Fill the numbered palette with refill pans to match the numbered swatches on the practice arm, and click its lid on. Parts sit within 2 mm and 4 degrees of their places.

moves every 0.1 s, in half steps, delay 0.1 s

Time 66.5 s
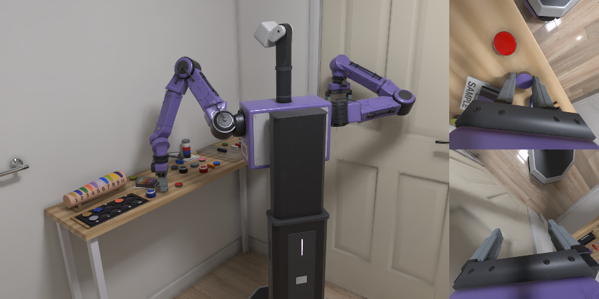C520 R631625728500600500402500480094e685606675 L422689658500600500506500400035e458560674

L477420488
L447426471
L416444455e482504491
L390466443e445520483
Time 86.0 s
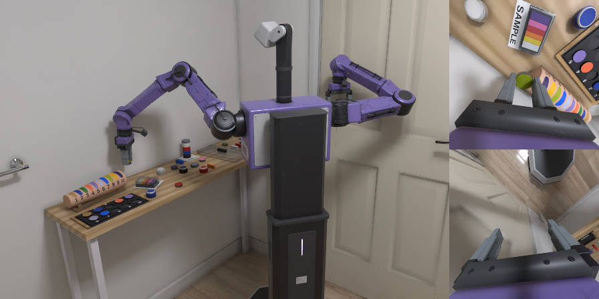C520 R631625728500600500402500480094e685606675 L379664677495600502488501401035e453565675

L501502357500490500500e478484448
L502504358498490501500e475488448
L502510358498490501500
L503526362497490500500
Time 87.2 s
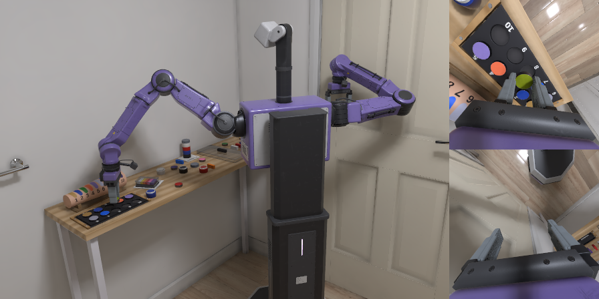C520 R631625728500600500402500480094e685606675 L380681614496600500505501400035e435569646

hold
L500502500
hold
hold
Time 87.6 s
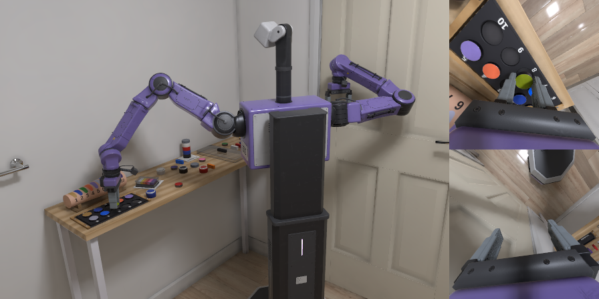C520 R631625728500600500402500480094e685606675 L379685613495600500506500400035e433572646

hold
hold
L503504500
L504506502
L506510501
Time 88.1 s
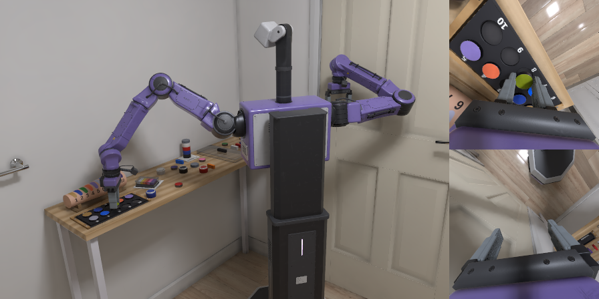C520 R631625728500600500402500480094e685606675 L379685613495600500506500400035e433572646

L503512500
L502516499
L500518500
L500516500
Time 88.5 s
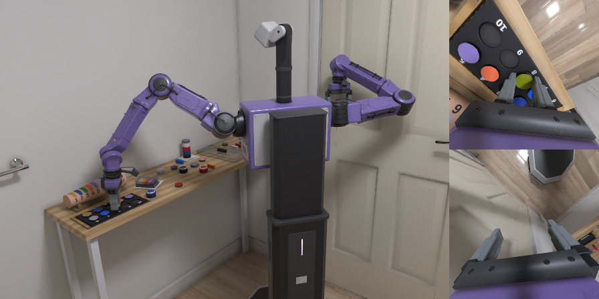C520 R631625728500600500402500480094e685606675 L380687613495600500506500400035e432573645

L500510500500500500510
L500506500500500500509
hold
hold
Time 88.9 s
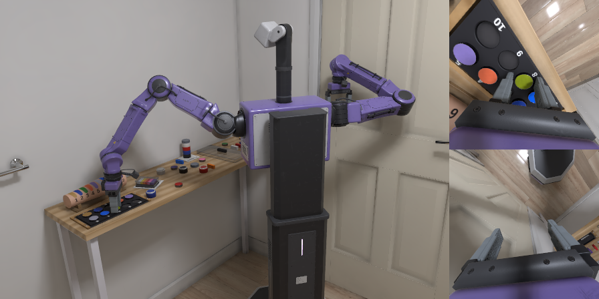C520 R631625728500600500402500480094e685606675 L380689613495600500506500400044e431574645

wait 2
L500482500
L501462502
L507432515500498500500
L514414533500498500504
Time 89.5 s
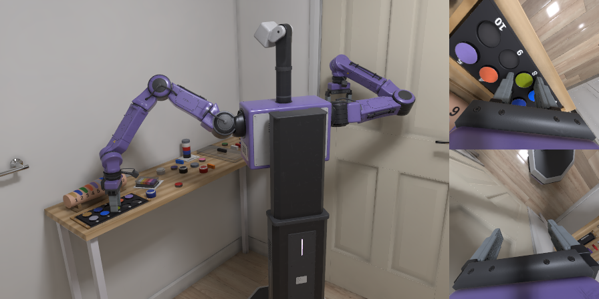C520 R631625728500600500402500480094e685606675 L380686613495600500506500400044e434571646

L523404562
L532404583500498497500
L538412599500496497500
L539422600
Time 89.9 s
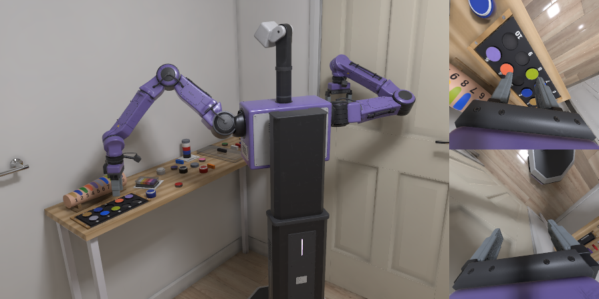C520 R631625728500600500402500480094e685606675 L383672621495600500507500400048e442563653

L534440588500496497500
L529456572e554482546
L517476546
hold
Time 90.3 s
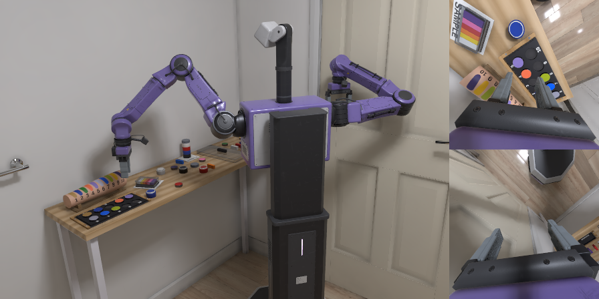C520 R631625728500600500402500480094e685607675 L389660636496600499509500400048e454556663

L501498507
hold
hold
hold
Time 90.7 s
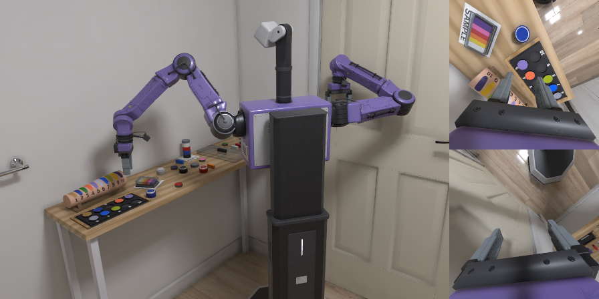C520 R631625728500600500402500480094e685607675 L390659639496600500509500400048e456556665

B500500498
B500500491
B500500480
R502500499 L501500502 B500500468
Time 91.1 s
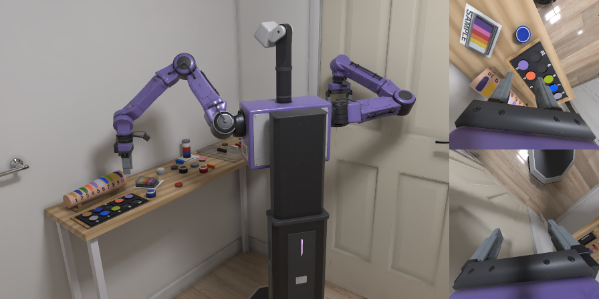C520 R632625728500600500402500481094e685607674 L390659640496600500508500400048e456556665

B500500457
B500500448
L501500501 B500500440
R501500499 L500500503 B500500434
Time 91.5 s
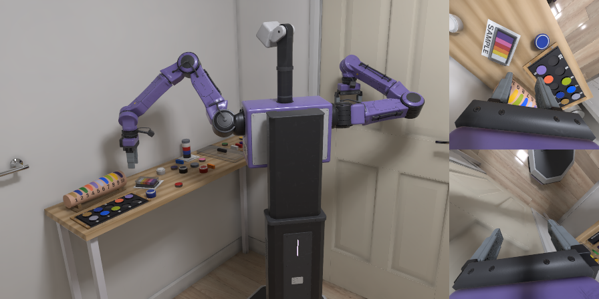C520 R642625718500600500400500493094e689606659 L392659660496600500497500400048e461556677

B500500427
B500500422
R501500498 B500500418
B500500417
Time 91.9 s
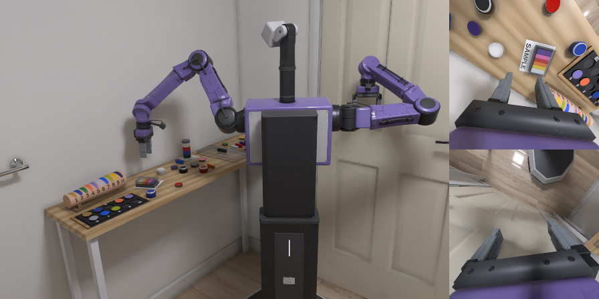C520 R658625699500600500401500513094e692606631 L401659693497600501477500403048e472556695

R501500498 B500500416
B500500417
L500500500 B500500419
B500500424
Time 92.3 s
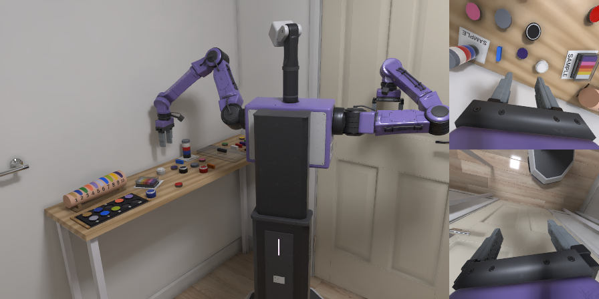C520 R672625672500600500407500536094e688606598 L421659728497600502454500411048e490556714

B500500429
B500500435
L498500498 B500500443
B500500452
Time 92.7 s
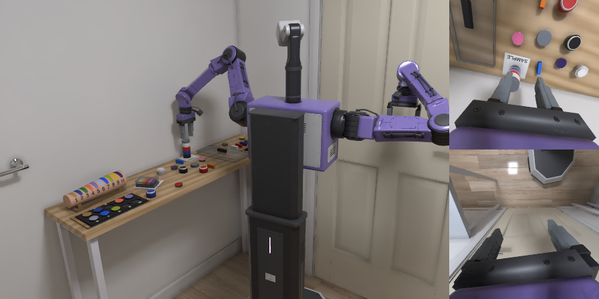C520 R678625648500600500416500555094e678606572 L444659754497600502437500423048e509556726

R500500502 B500500462
L498500500 B500500472
L498500500 B500500483
R498500504 L496500498 B500500493
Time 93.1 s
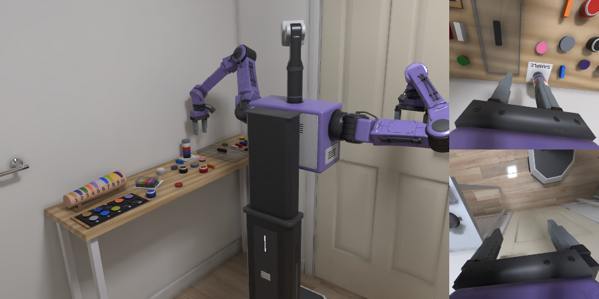C520 R679625633500600500423500564094e670606558 L459659766497600503428500431048e520556731

hold
R498498502
hold
hold
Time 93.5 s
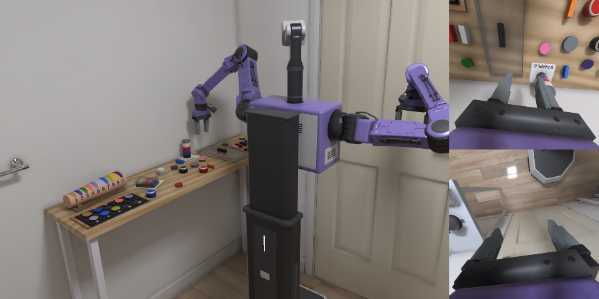C520 R679625632500600500424500565094e670607557 L460659767497600503427500432048e521556731

hold
L517496520
L533494541500498500500
L556496568
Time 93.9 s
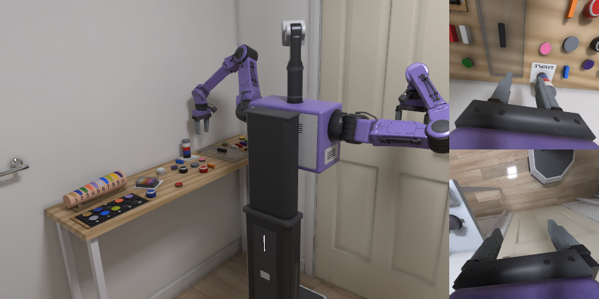C520 R679625632500600500424500565094e670607557 L461659769498600503427500431048e521556731

L570504586498496500500
L583512600498496498500
L587520608e535540537
L589524609500496498500e533546539
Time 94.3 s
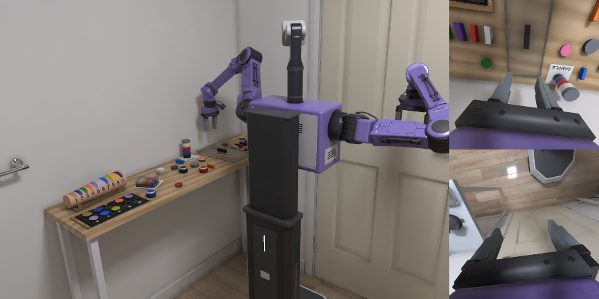C520 R679625632500600500424500565094e670607557 L473659783498600501429499430048e526559734

L589528609500496498500e531552541
L591532609500496498500
L591534607500496498500
L589536607500496498500
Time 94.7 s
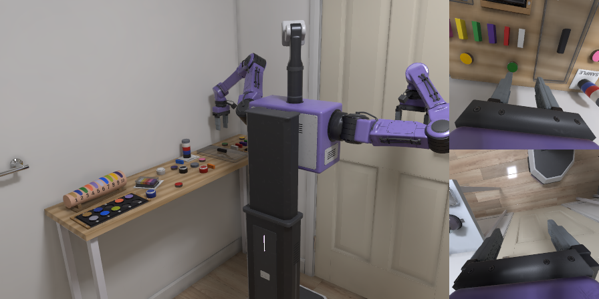C520 R679625632500600500424500565094e670607557 L488664802498600501430499428048e532567741

L587540608500496498500
L587542608500496498500
L585546604502496498500e501594544
L579548596502496498500
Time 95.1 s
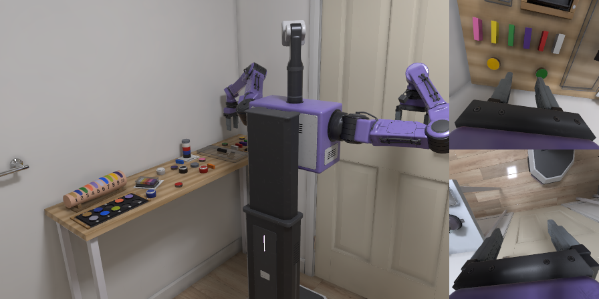C520 R679625632500600500424500565094e670607557 L503671820499600499432499427048e533580749

L566550582
L550544563
L529536541502498498500
L515522522
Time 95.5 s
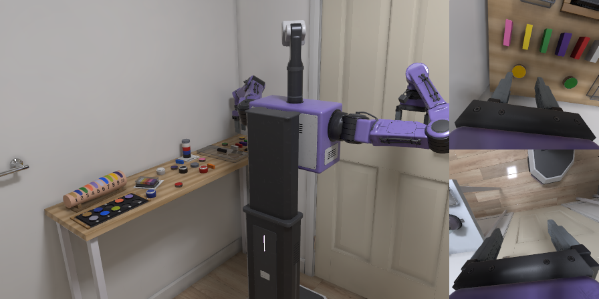C520 R679625633500600500424500565094e670607557 L514679833499600500433499426048e531596755

hold
L502502502
L500500500500500500500
hold
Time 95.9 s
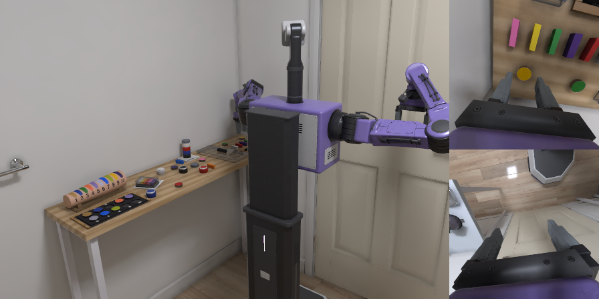C520 R679625632500600500424500565094e670607557 L515681835500600500434500425048e530601756

hold
hold
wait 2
L498522500
L496544500
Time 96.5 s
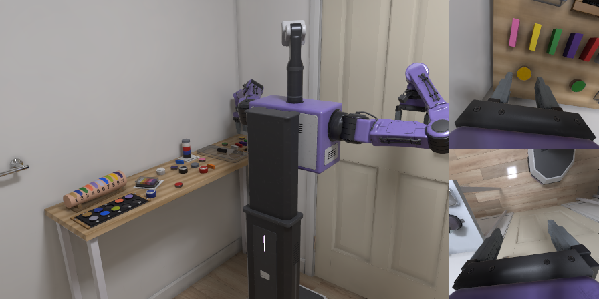C520 R679625632500600500424500565094e670607557 L515681835500600500434500425048e530602756

L496554500
L498546502
L500528502
hold
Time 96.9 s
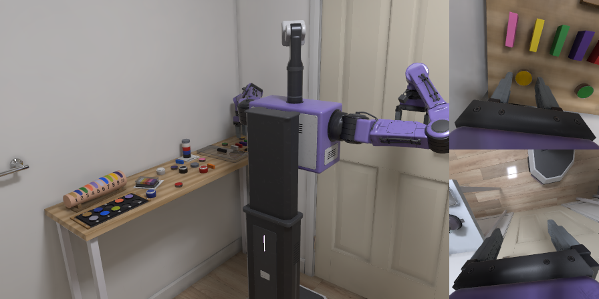C520 R679625633500600500424500565094e670607557 L515688835500600500434500425048e529607757

hold
L500500498500500500482
hold
hold
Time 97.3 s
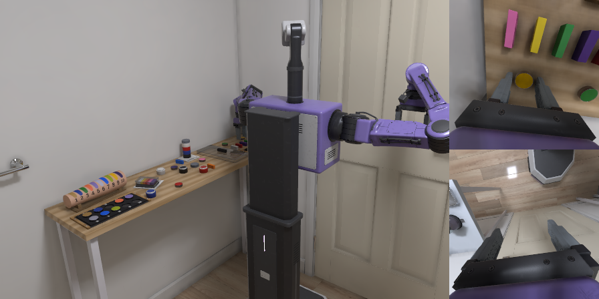C520 R679625632500600500424500565094e670607557 L515690835500600500434500425037e528608757

hold
hold
L500500500500500500493
L500500500500500500504
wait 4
L500482500
L500462500
L496432492
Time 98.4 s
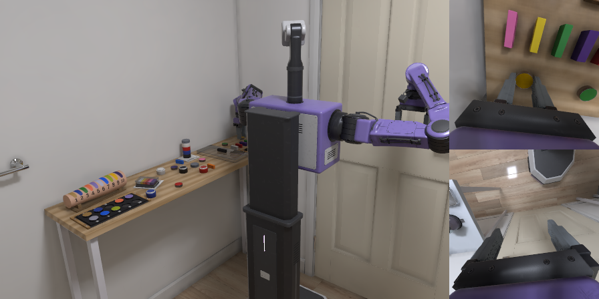C520 R679625633500600500424500565094e670607557 L515688835500600500434500425035e529606757

L487412480500498502500
L467410453500496502500e529394473
L446418426500494502500e531384463
L431434404500494500500e525386455
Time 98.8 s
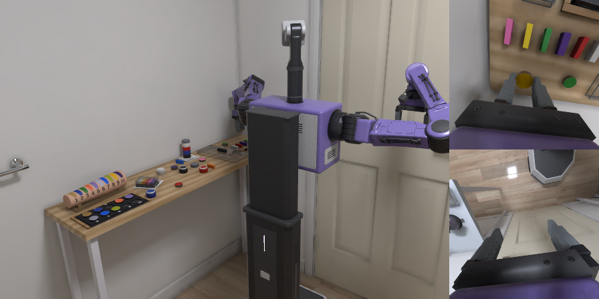C520 R679625632500600500424500565094e670607557 L512676831500600500435500424035e531595755

L423442394500494500500e515394452
L421450390498494500500e505408452
L421456388498494500500e499418452
L421460388498494500500e495428454
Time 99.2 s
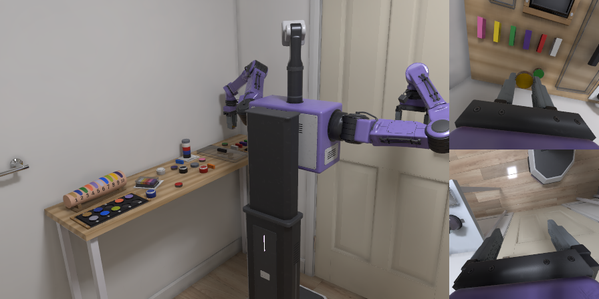C520 R679625632500600500424500565094e670606557 L498665811500600501438501422035e534573745

L419464388498494500500e491436454
L419466388498494500500
L419470386498494500500
L421476390498494502500
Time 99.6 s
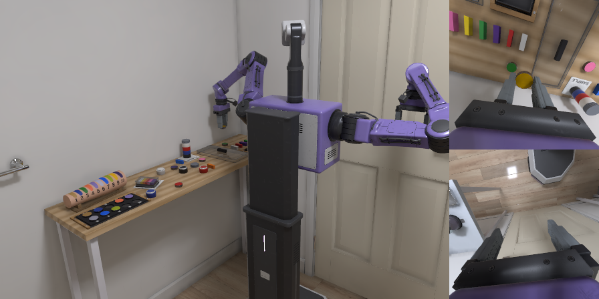C520 R679625632500600500424500565094e670606557 L484659793500600501440501420035e532562737

L423482394498494502500
L435494410498494502500e483478476
L450500429498494500500e484486486
L469504457e492496496
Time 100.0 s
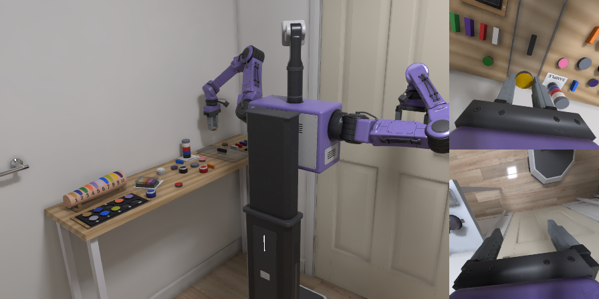C520 R679625632500600500424500565094e670606557 L474657778500600501443500418035e529557732

hold
hold
hold
hold
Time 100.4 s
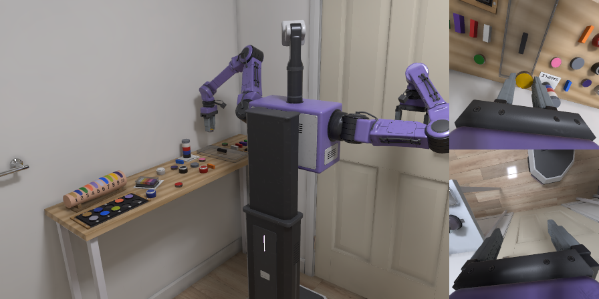C520 R679625632500600500424500565094e670607557 L471657774500600500444500417035e528557732

B500500503
B500500514
B500500530
R498500502 L498502500 B500500546
